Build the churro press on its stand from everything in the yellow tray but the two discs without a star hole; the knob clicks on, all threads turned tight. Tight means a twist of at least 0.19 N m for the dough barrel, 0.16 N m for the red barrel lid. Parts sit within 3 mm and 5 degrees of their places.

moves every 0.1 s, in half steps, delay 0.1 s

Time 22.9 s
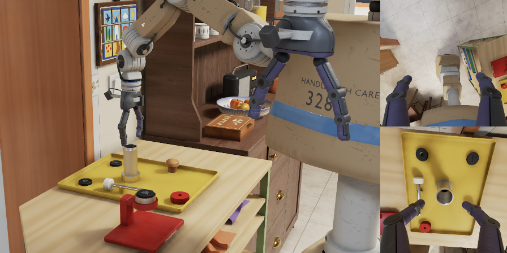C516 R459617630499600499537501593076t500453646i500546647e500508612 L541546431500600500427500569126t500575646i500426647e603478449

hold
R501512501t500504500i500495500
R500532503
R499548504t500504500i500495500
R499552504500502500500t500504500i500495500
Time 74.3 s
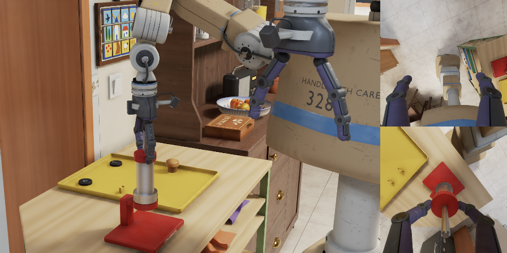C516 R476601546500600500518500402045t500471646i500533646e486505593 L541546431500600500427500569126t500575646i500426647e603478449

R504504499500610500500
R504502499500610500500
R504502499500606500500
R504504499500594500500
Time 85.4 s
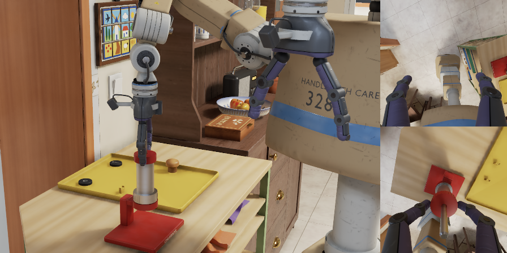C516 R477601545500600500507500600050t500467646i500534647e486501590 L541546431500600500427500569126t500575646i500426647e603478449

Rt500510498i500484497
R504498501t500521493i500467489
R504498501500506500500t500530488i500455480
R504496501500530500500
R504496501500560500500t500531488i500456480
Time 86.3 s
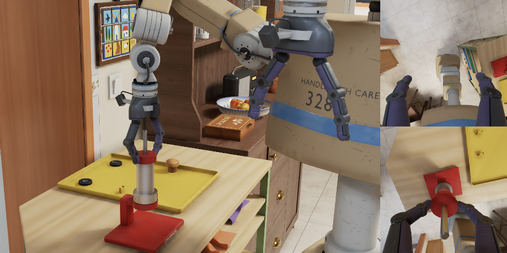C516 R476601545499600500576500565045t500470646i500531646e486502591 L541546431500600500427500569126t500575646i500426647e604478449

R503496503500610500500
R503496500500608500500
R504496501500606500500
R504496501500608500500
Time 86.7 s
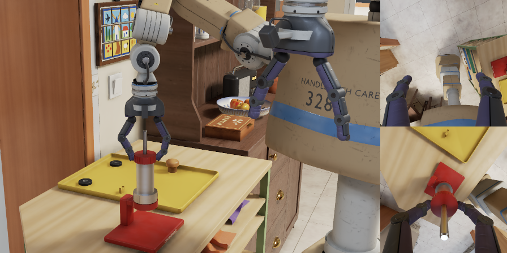C516 R476601546500600500599500489045t500470646i500531646e486503591 L541546431500600500427500569126t500575646i500426647e604478449

R504496501500606500500
R504496501500608500500
R504496501500604500500
R504496501500594500500
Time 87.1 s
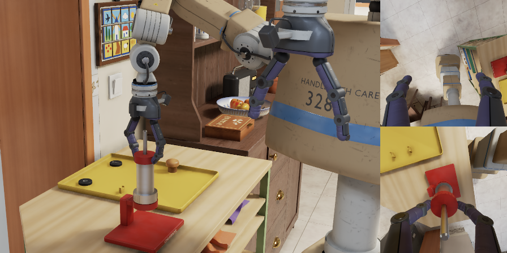C516 R476601546500600500562500422045t500470646i500531646e486504592 L541546431500600500427500569126t500575646i500426647e604478449

R503496500501578501500
R503496500501564501500
R503496500499554501500
R503496500499554501500
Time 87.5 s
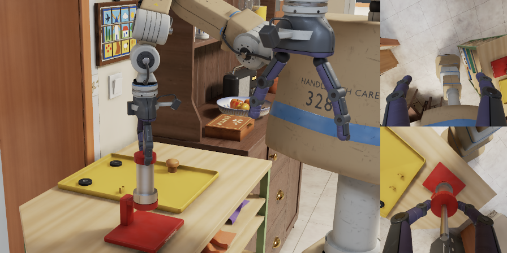C516 R476601546500600500516500401045t500470646i500531646e486504592 L541546431500600500427500569126t500575646i500426647e603478449

R504496501500552500500
R503496500500548500500
R503496500500530500500
hold
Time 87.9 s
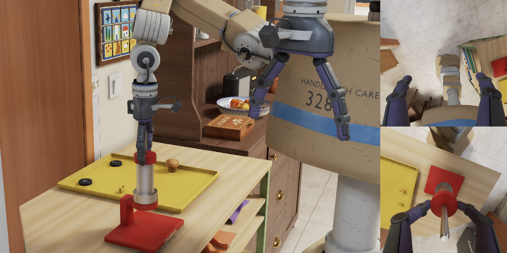C516 R476601546500600500485500401045t500470646i500531646e486505592 L541546431500600500427500569126t500575646i500426647e603478449

hold
hold
hold
R503496500500518500500
R504496501500530500500
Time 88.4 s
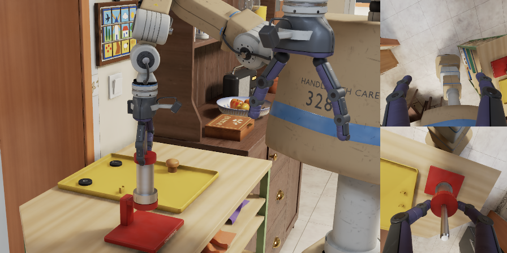C516 R476601546500600500481500402045t500470646i500532646e486505592 L541546431500600500427500569126t500575646i500426647e603478449

R504496501500524500500
hold
hold
hold
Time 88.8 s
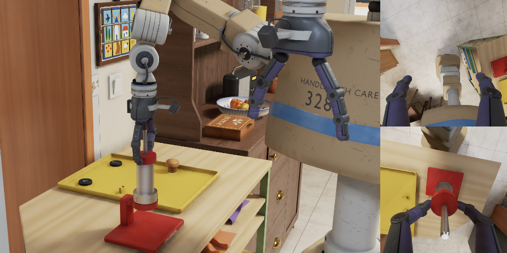C516 R476601546500600500472500404045t500470646i500532646e486505592 L541546431501600500427500569126t500575646i500426647e604478449

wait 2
Rt500516496i500475493
Rt500499500i500499500
Rt500498500i500502500
R506494500t500496500i500504500
R506480500t500490500i500509500
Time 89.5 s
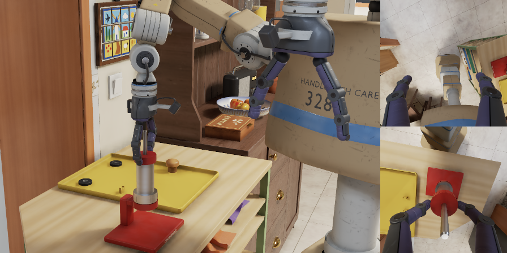C516 R476601546500600500471500404050t500467646i500534647e486505593 L541546431500600500427500569126t500575646i500426647e604478449

R503460500t500486500i500512500
R503432500500504500500t500491500i500508500
R504410504501510501500
R506408520500516500500e550450518
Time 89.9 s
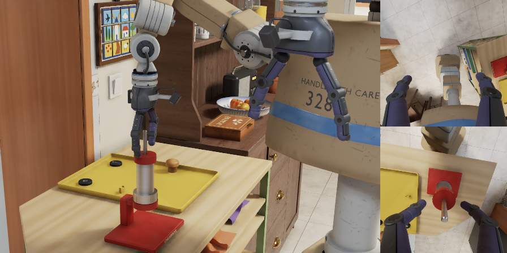C516 R476591546500600500469500405072t500455646i500544647e491498595 L541546431501600500427500569126t500575646i500426647e603478449

R504416541500522500500e564450529
R502446575500532500500e572466544
R503480605501542499500e572486555
R505506620501552499500e568508562
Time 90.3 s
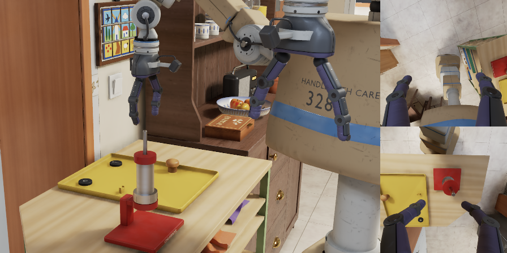C516 R476577558499600499451499413073t500455646i500544647e507492606 L541546431500600500427500569126t500575646i500426647e603478449

R509524624501556501500e561522561
R512536622503556500500
R513540617503556500500
R515548616503558500500
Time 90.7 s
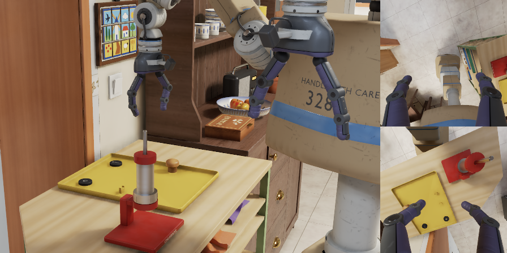C516 R477583584500600499420499440073t500455646i500544647e520497618 L541546432500600500427500569126t500575646i500426647e603478449

R517550616503560500500
R519552617504560501500e538534530
R520554616504558501500
R522558614503558500500
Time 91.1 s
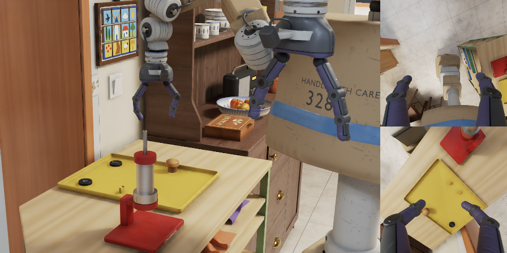C516 R480594608500600499402499480073t500455646i500544647e529504625 L541546431500600500427500569126t500575646i500426647e603478449

R525560612503558500500
R526562607504552501500
R526566605504546501500e499534513
R527574600504536501500
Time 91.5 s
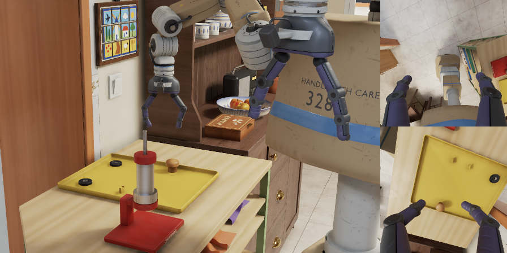C516 R485608632500600498402500521073t500455646i500544647e532511629 L541546431500600500427500569126t500575646i500426647e603478449

R526580593504526501500
R520580571503514500500
R516576549
R509558528504500501500
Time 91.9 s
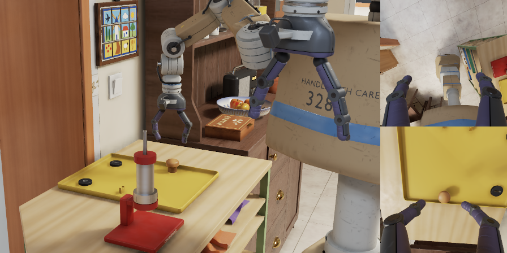C516 R489626649500600498407501537073t500455646i500544647e529523631 L541546432500600500427500569126t500575646i500426647e603478449

R504538513504500501500
R503518503
R503502500
hold
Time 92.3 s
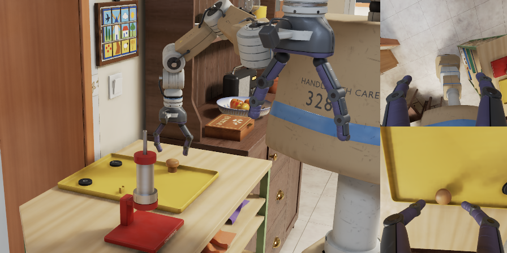C516 R489634651500600500407500537073t500455646i500544647e527527632 L541546431500600500427500569126t500575646i500426647e603478449

hold
hold
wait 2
R503512500t500505500i500495500
R503528500
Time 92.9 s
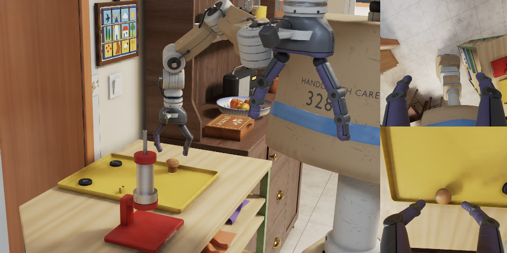C516 R489634651500600500407500537072t500455646i500544647e527528632 L541546431500600500427500569126t500575646i500426647e603478449

R501534499t500505500i500495500
R503534500t500505500i500495500
R503526500t500505500i500495500
R503516500t500505500i500495500
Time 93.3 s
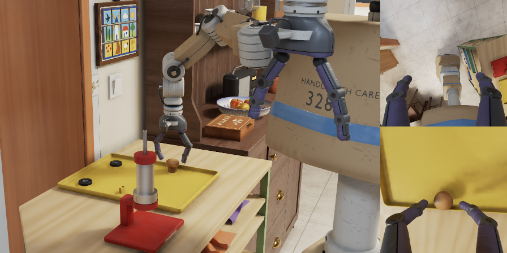C516 R489643651500600500407500537060t500462646i500538647e525533631 L541546431500600500427500569126t500575646i500426647e603478449

R504506499t500505500i500495500
R503500500t500505500i500495500
Rt500505500i500495500
Rt500505500i500495500
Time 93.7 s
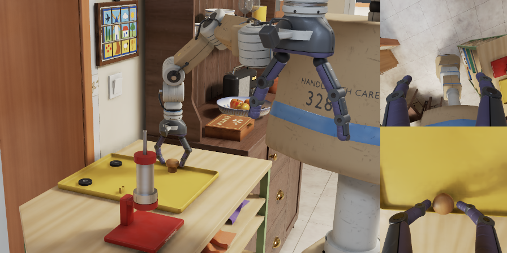C516 R489644651500600500407500537048t500468646i500533647e525534631 L541546431500600500427500569126t500575646i500426647e603478449

Rt500505500i500495500
Rt500505500i500495500
Rt500505500i500495500
Rt500512496i500480494
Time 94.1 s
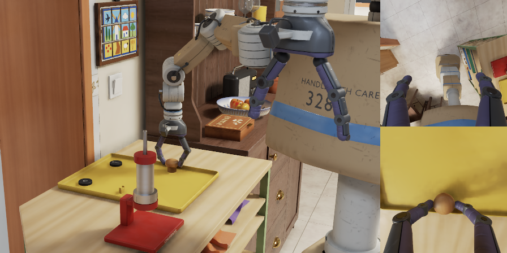C516 R489644651500600500407500537039t500473646i500529647e525534631 L541546431500600500427500569126t500575646i500426647e603478449

Rt500525490i500462483
Rt500535482i500450470
Rt500534483i500451471
Rt500535483i500450471
R503486497t500534483
R503470494
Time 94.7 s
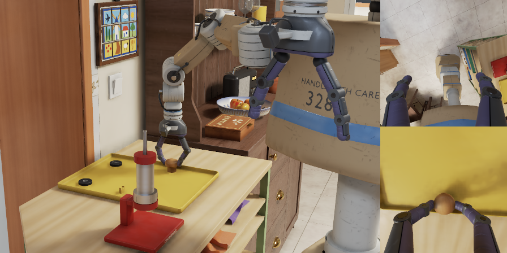C516 R489644651500600500407500537034t500476645i500527646e525534631 L541546431500600500427500569126t500575646i500426647e603478449

R499448484500496500500
R494426466500492500500
R490412445499484499500
R486406427499472499500
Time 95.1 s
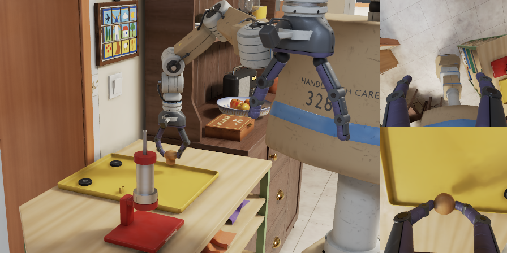C516 R488632646500600500405500532034t500476645i500527646e528522631 L541546431500600500427500569126t500575646i500426647e603478449

R483412415500460500500
R480414404497448500500
R481420400497440500500
R483424398499438499500
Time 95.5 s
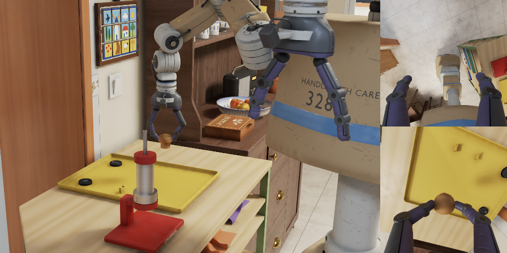C516 R484613627500600501400500500034t500476645i500527646e529510628 L541546431501600500427500569126t500575646i500426647e603478449

R484428394499438499500
R484430391497438500500e473476482
R485430390497436500500
R488432390499438499500
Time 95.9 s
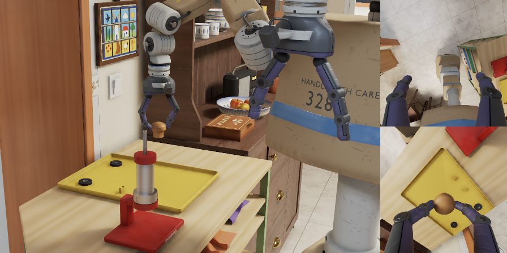C516 R480598605499600501410500455034t500476645i500527646e524503623 L541546431500600500427500569126t500575646i500426647e603478449

R490432388499438499500
R492434391499438499500e455460455
R494432390496440499500e457452446
R497430384496444499500e456458442
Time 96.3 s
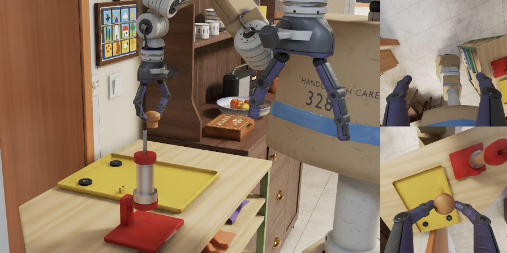C516 R477584581499600501440501420034t500476645i500527646e515494614 L541546431501600500427500569126t500575646i500426647e603478449

R498434385497456500500e456462437
R500442387499468499500e456466431
R500458395496480499500e459474434
R501482411496492499500e463482441
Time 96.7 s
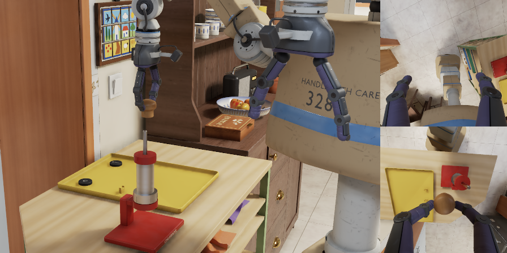C516 R477571557500600502466501406034t500476645i500527646e506486599 L541546431500600500427500569126t500575646i500426647e603478449

R503502435
R503520466
R503520489497500500500
hold
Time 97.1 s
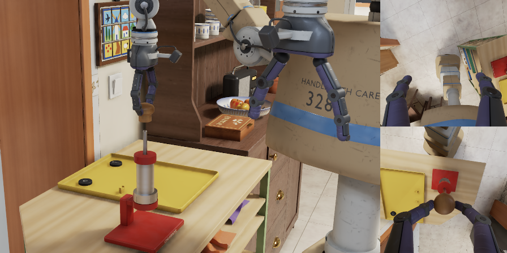C516 R476573546500600501468501405034t500476645i500527646e501486593 L541546431500600500427500569126t500575646i500426647e603478449

R504500499
hold
hold
hold
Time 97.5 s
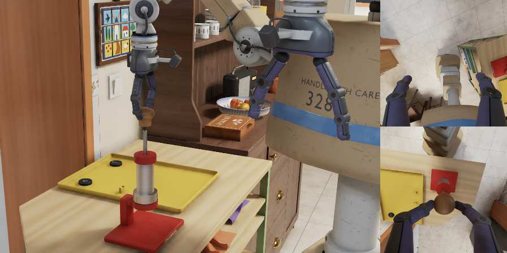C516 R476574545500600500468500405034t500476645i500527646e501486593 L541546431500600500427500569126t500575646i500426647e603478449

hold
R504496501
R504496501
hold
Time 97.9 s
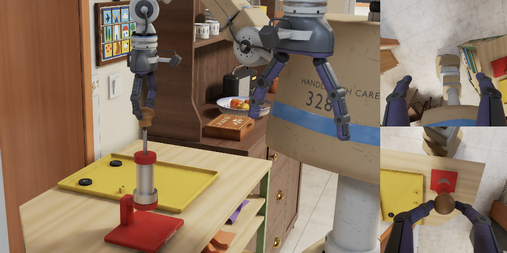C516 R476574546500600500468500405034t500476645i500527646e501486593 L541546431500600500427500569126t500575646i500426647e603478449

hold
R504508501
R504520501
R504524501
R504524501
